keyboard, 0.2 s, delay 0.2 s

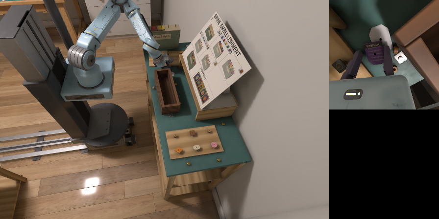R 42 853 864, 49 85 -19, -32 -3 -95, 52. Base. Camera 1670, 3 83 55, 100 -4 0

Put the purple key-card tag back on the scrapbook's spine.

> x14
